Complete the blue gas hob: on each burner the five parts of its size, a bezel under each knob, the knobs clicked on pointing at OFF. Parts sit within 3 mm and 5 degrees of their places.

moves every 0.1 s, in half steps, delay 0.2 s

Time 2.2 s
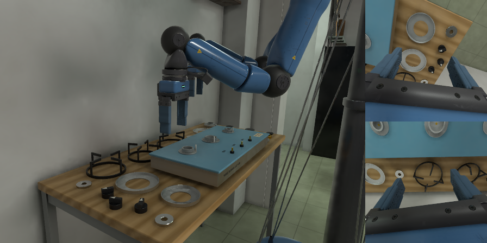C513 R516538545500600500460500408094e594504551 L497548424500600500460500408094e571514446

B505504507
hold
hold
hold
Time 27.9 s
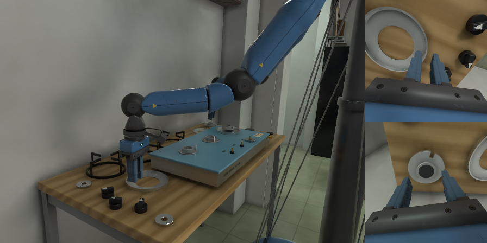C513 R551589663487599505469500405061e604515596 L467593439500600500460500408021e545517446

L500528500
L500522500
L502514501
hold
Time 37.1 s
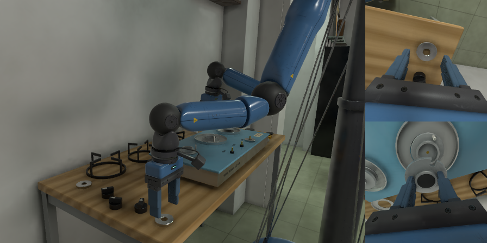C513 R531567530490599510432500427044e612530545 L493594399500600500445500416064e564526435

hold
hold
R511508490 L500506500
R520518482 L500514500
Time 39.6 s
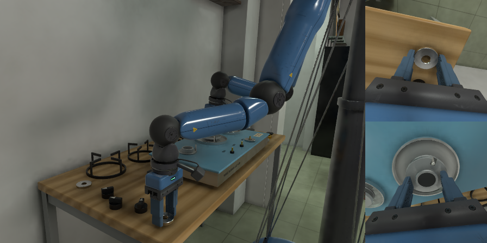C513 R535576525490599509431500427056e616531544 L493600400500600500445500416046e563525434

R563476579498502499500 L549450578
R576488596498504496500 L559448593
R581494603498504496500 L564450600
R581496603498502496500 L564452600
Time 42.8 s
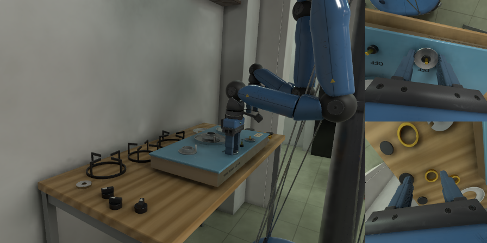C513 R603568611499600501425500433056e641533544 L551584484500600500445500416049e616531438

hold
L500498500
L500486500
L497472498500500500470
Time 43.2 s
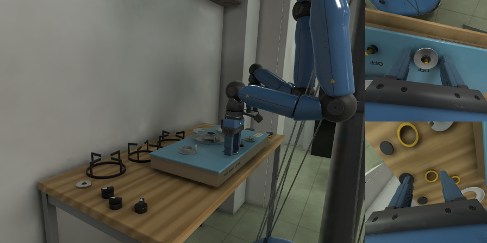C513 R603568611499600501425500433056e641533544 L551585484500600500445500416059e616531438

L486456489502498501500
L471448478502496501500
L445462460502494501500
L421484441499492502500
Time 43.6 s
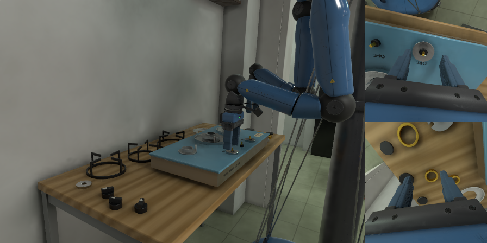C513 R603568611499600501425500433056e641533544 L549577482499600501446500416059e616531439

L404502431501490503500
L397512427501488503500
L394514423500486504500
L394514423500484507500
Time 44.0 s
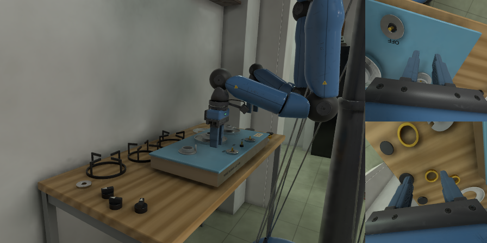C513 R603568612499600501425500433056e641533544 L531574469498600502452501412029e609533447

L395516422500484507500
L396516424501484505500
L396518424501484505500
L394520423499484506500
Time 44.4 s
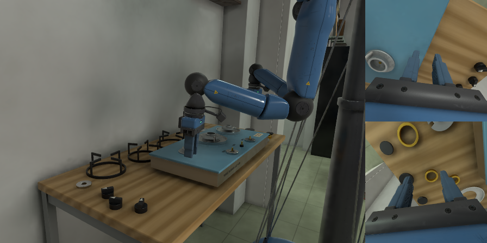C513 R603568611499600501425500433056e641533544 L508578452494600503462501407029e592534451

L394522423499484506500
L395522426500486507500
L395522426501488505500
L398522425500488504500
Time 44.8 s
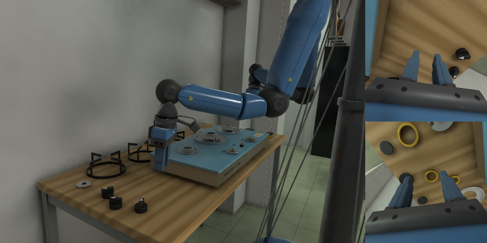C513 R603568611499600501425500433056e641533544 L485582435490599503474501404029e572530447

L407520433500490504500
L423516445500492504500
L445510463
L468506479499498502500
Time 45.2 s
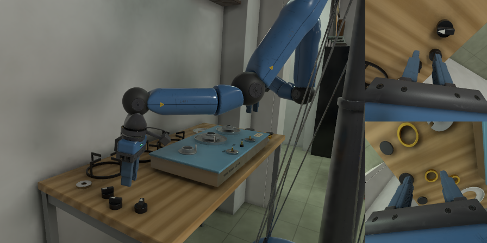C513 R603568611499600501425500433056e641533544 L464587420488599503481501402029e550520439

L486502492
hold
hold
hold
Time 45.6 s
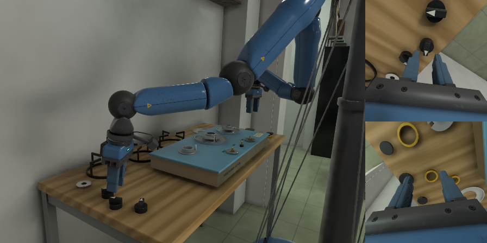C513 R603568611499600501425500433056e641533544 L458588415487599503483501401029e541512435

hold
R500498500
L500500500
hold
R500500500
hold
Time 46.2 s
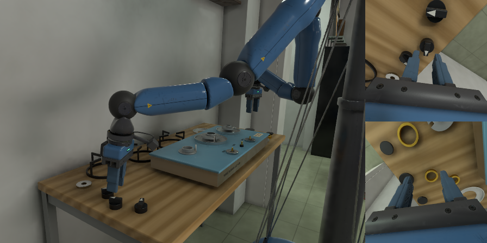C513 R603568611499600501425500433056e641533544 L458588416486599503483500401029e541512435

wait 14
R502498501
hold
hold
hold
hold
R498500499
hold
hold
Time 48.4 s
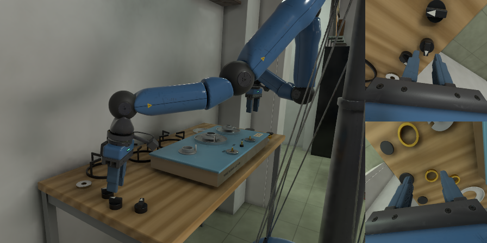C513 R603567612499600501425500433056e640533544 L458588416486599503483500401029e541512435

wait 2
R503500499501500498500
hold
R500500500
hold
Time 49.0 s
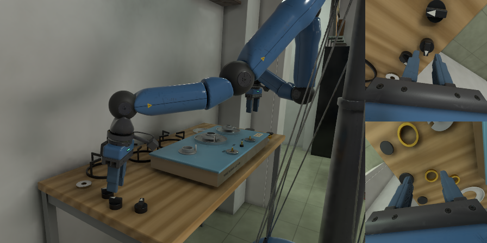C513 R603568611500600501425501433056e641533544 L458588416486599503483500401029e541512435

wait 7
R503498499
hold
hold
R500500500
hold
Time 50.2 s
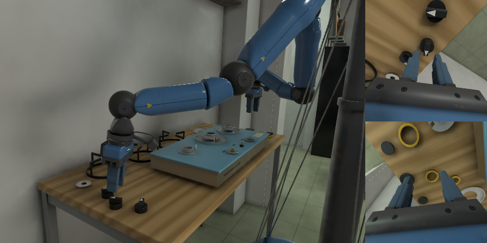C513 R603567611500600502425501433056e641533544 L458588416486599503483500401029e541512435

hold
R499500502
hold
R500500500
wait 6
R500500500501500503500
hold
hold
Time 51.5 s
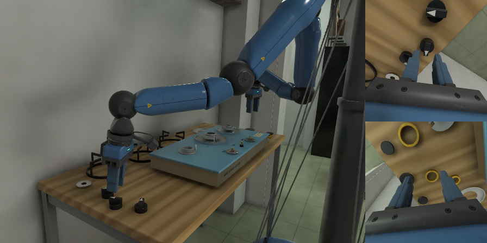C513 R603568611500600502425501433056e641533544 L458588416486599503483500401029e541512435

hold
hold
R500498500
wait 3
R500500500
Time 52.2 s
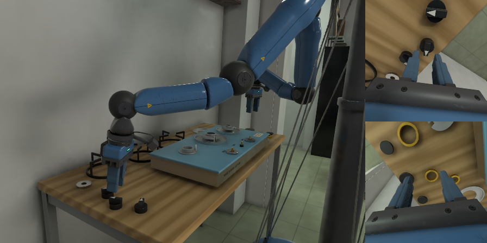C513 R603567611499600502425500433056e641533544 L458588416486599503483500401029e541512435

hold
hold
hold
R500500500498502499500
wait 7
R500500500500498500500
hold
hold
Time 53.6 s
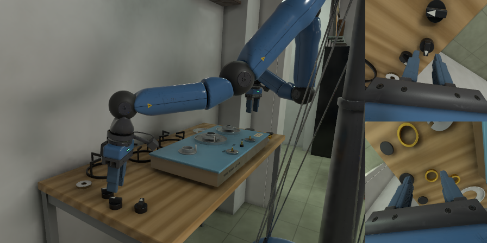C513 R603568611499600501425500434056e640533544 L458588416486599503483500401029e541512435

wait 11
R501500498
hold
hold
R500498500
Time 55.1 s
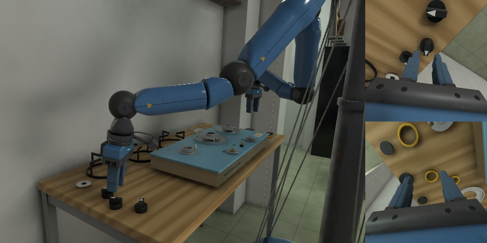C513 R603568611499600501425500433056e641533544 L458588416486599503483500401029e541512435

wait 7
R501500503
hold
hold
R500500500501500498500
hold
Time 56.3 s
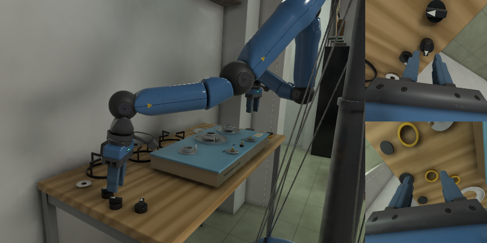C513 R603568612499600501425500433056e640533544 L458588416486599503483500401029e541512435

hold
R501500498
hold
hold
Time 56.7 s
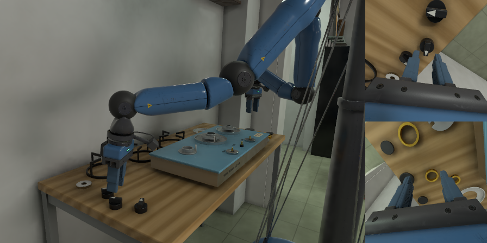C513 R603568612500600502425501433056e640533545 L458588416486599503483500401029e541512435

hold
hold
hold
hold
R500498500
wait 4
R500500500501500503500
hold
hold
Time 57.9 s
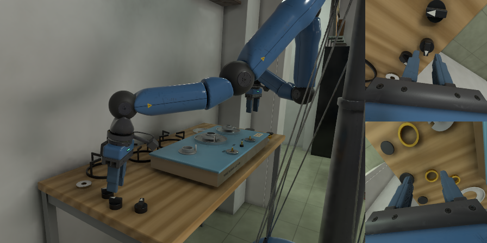C513 R603567611500600502425501433056e641533544 L458588416486599503483500401029e541512435

hold
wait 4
R502500501
hold
R500500500498502499500
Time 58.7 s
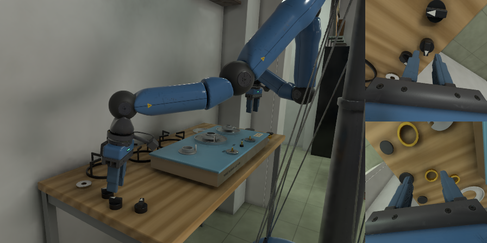C513 R603567611499600502425500433056e641533544 L458588416486599503483500401029e541512435

hold
R500500500500500500500
hold
hold
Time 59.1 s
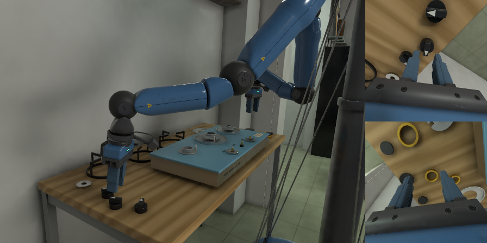C513 R603568612499600501425500434056e640533544 L458588416486599503483500401029e541512435

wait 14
R500498500500498500500
hold
hold
hold
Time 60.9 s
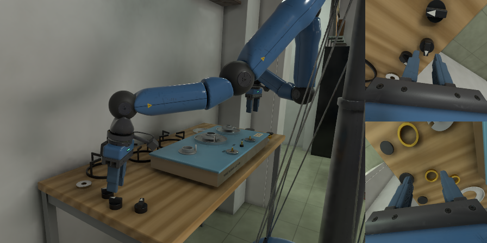C513 R603567612499600501426500433056e641533544 L458588416486599503483500401029e541512435

hold
hold
hold
hold
R501502498
hold
R500500500
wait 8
R500498500
hold
hold
hold
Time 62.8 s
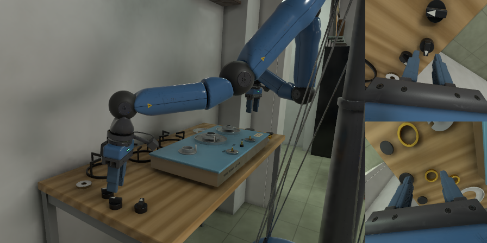C513 R603567611499600501426500433056e641533544 L458588416486599503483500401029e541512435

hold
hold
hold
R500500500501502498500
hold
R500500500500500500500
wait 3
R502500501
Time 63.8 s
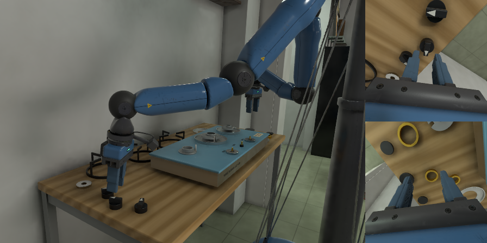C513 R603568611500600502425501434056e641533544 L458588416486599503483500401029e541512435

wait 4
R501500498
hold
hold
hold
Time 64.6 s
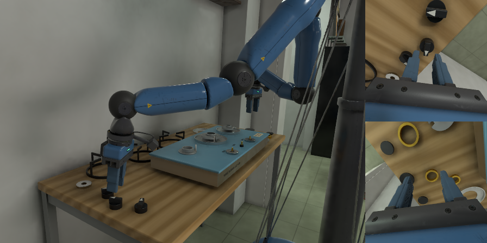C513 R603568611500600502425501434056e641533544 L458588416486599503483500401029e541512435

hold
hold
hold
R500498500
hold
hold
hold
R499500502
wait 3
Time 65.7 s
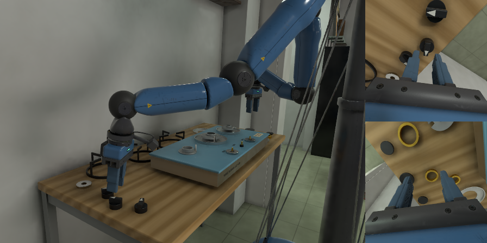C513 R603567612500600502425501434056e641533544 L458588416486599503483500401029e541512435

hold
R501500498
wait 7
R502500501499500502500
hold
hold
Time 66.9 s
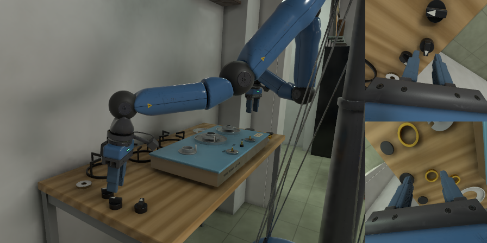C513 R603568611500600502425501434056e641533544 L458588416486599503483500401029e541512435

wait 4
R498498499
hold
hold
hold
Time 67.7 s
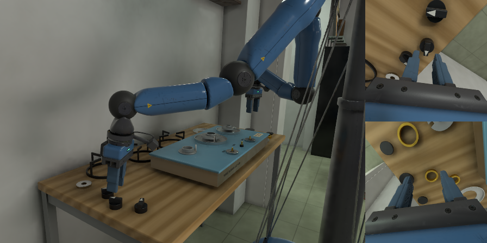C513 R603568611499600501425500434056e641533544 L458588416486599503483500401029e541512435

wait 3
R502500501
R502500501501498498500
hold
R500500500500500500500
hold
hold
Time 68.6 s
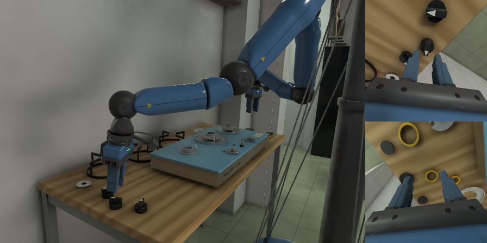C513 R603568612499600502426501433056e641533544 L458588416486599503483500401029e541512435

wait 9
R501500498
hold
hold
hold
hold
hold
hold
R499500502
hold
hold
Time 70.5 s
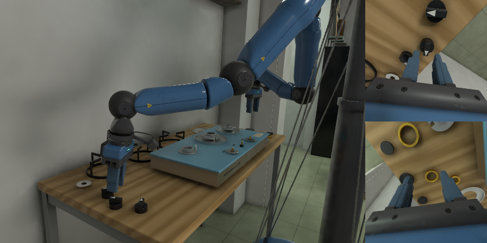C513 R603568611499600502426501433056e641533544 L458588416486599503483500401029e541512435

hold
hold
R501498498
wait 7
R499500502
hold
R500500500
hold
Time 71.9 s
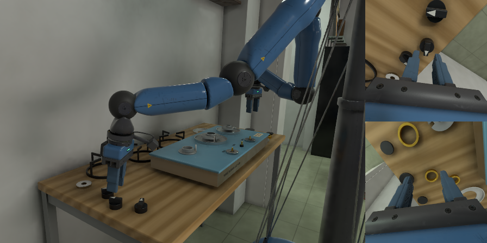C513 R603568612499600502426501433056e641533544 L458588416486599503483500401029e541512435

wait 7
R503500499499500502500
hold
hold
hold
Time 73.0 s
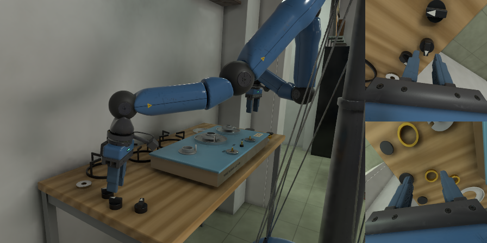C513 R603568611499600501426500433056e641533544 L458588416486599503483500401029e541512435

hold
R498498499
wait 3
R501500503
hold
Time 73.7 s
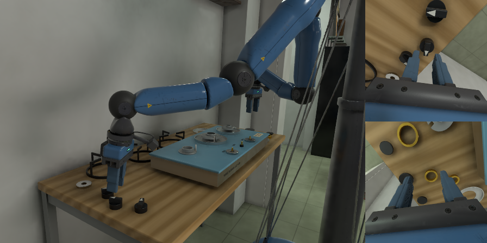C513 R603567611499600501426500433056e641533544 L458588416486599503483500401029e541512435

hold
hold
R501500498
hold
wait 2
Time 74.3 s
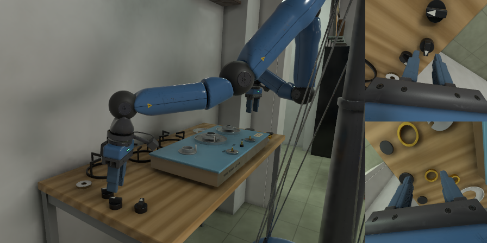C513 R603568612499600501426500433056e640533544 L458588416486599503483500401029e541512435

hold
R500500500501502498500
hold
hold
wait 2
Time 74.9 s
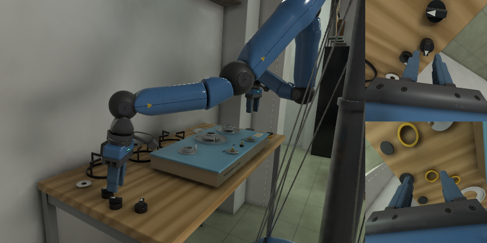C513 R603568611499600502425501434056e641533544 L458588416486599503483500401029e541512435

hold
hold
hold
hold
hold
hold
hold
R500498500499498502500
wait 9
R500502500
hold
hold
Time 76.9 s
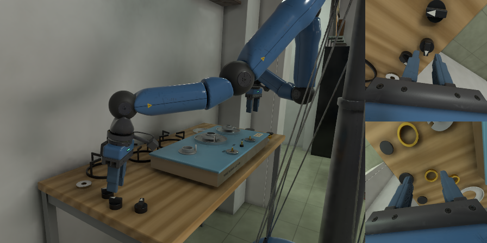C513 R603567611499600501426500433056e641533544 L458588416486599503483500401029e541512435

hold
hold
R502498501501502498500
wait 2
R500500500
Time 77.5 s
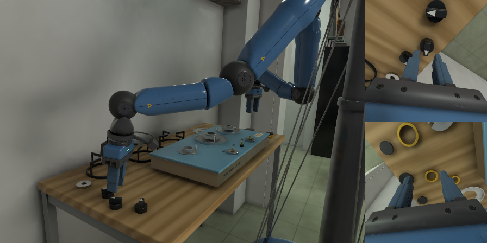C513 R603568612499600502425500434056e641533544 L458588416486599503483500401029e541512435

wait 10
R501500498501498503500
hold
R500498500500500500500
hold
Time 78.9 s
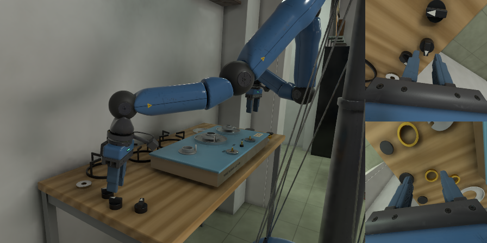C513 R603568611498600502426500433056e641533544 L458588416486599503483500401029e541512435

R500500500
hold
R500500500
hold
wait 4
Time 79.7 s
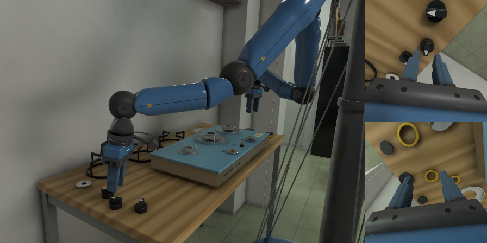C513 R603568611499600502425500433056e641533544 L458588416486599503483500401029e541512435

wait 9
R507506509500488500520
R514516515503474502500
R523524520506452506500
R531530523506434510500
R533530522506424513500
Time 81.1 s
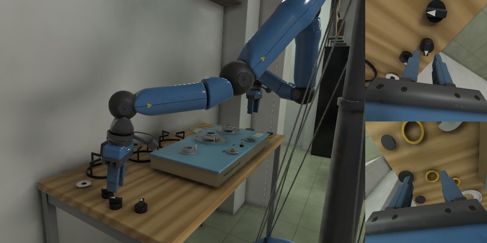C513 R605570614497600503436500423057e641533543 L458588416486599503483500401029e541512435

R532528517506422513500
R531526507504422514500
R530524497501420514500
R528524484499420513500
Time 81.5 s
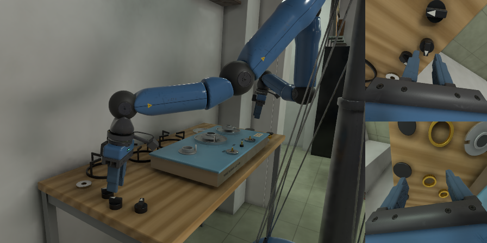C513 R612577618485599502488500401076e639533541 L458588416486599503483500401029e541512435

R527524474497422512500
R523526465495422513500
R521526461493420512500
R519528456490422508500
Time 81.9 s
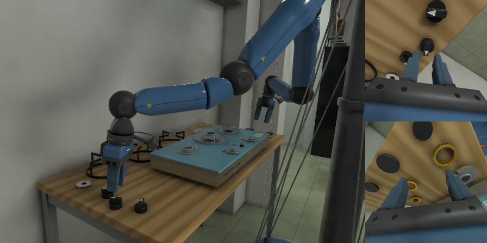C513 R618582614477597488547500411076e637533541 L458588416486599503483500401029e541512435

R518530455489426507500
R511526462491444507500
R505518473495466504500
R503510483497484501500
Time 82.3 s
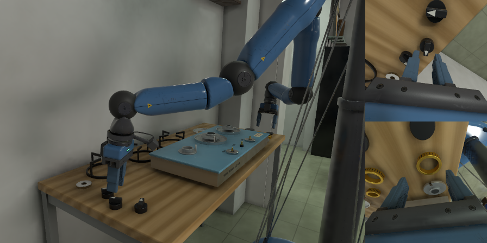C513 R622589604482593469587500451076e637533543 L458588416486599503483500401029e541512435

hold
hold
hold
R502512501
R502528501
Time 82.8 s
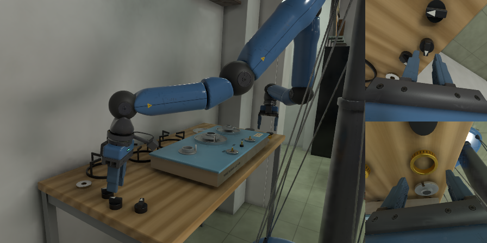C513 R622591601485593465592500460076e637533542 L458588415486599503483500401029e541512435

R500532500
R500530500
R501526498
R500520500
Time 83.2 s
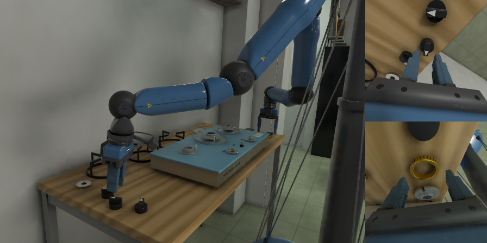C513 R622596601485593465592500460076e637533542 L458588416486599503483500401029e541512435

hold
R500502500
R501500498500500500472
hold
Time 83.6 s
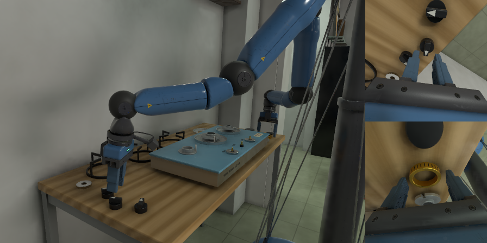C513 R622600601485593465592500460076e637533543 L458588416486599503483500401029e541512435

hold
hold
hold
hold
hold
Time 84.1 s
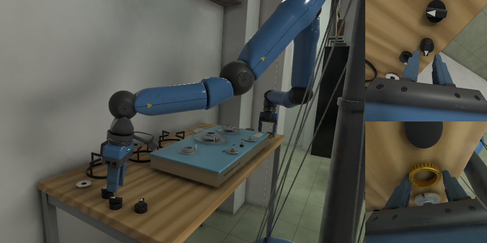C513 R623600601485593465592500460059e637533543 L458588416486599503483500401029e541512435

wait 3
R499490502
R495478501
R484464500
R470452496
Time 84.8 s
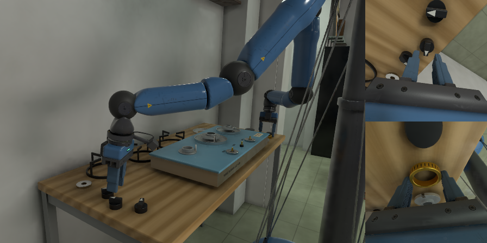C513 R622599601485593465592500460059e637533542 L458588416486599503483500401029e541512435

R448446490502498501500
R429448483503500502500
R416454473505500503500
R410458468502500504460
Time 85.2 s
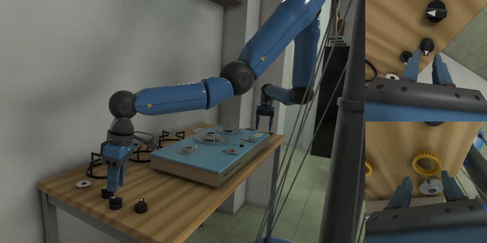C513 R615589600486593466592500461060e638533541 L458588416486599503483500401029e541512435

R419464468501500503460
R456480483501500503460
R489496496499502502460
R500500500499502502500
